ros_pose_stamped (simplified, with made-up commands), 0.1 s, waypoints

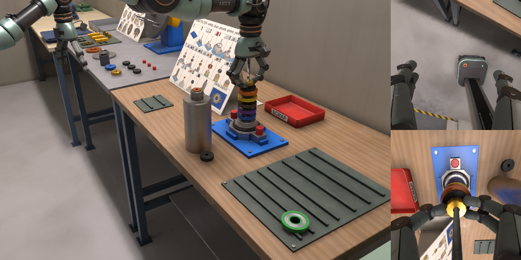R 660 -341 171, 0 0 -100, -94 34 0, 23, tips 0 -21 129, 12 19 131, -12 19 130. L 458 259 180, 0 0 -100, 0 -100 0, 126, tips 0 75 145, 12 -74 147, -12 -74 147. Base. Camera -168 -852 550, 66 58 -48, 64 -76 -3
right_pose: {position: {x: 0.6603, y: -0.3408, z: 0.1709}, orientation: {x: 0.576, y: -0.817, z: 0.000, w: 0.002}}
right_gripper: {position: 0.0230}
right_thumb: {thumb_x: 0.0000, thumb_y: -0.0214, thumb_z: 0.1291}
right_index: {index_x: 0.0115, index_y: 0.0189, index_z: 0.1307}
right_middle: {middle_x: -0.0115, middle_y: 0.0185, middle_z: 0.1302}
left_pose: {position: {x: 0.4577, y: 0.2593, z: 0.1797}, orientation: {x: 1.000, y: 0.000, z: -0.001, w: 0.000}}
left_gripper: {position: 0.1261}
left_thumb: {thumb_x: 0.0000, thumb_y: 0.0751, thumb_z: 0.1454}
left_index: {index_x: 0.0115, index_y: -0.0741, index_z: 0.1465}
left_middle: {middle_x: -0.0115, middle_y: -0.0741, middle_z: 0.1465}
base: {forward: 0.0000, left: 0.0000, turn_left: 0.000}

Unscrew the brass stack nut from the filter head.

right_pose: {position: {x: 0.6596, y: -0.3407, z: 0.1700}, orientation: {x: 0.556, y: -0.831, z: -0.001, w: 0.002}}
right_gripper: {position: 0.0216}
right_thumb: {thumb_x: 0.0000, thumb_y: -0.0222, thumb_z: 0.1291}
right_index: {index_x: 0.0115, index_y: 0.0195, index_z: 0.1304}
right_middle: {middle_x: -0.0115, middle_y: 0.0190, middle_z: 0.1301}
left_pose: {position: {x: 0.4582, y: 0.2589, z: 0.1796}, orientation: {x: 1.000, y: 0.000, z: -0.001, w: 0.000}}
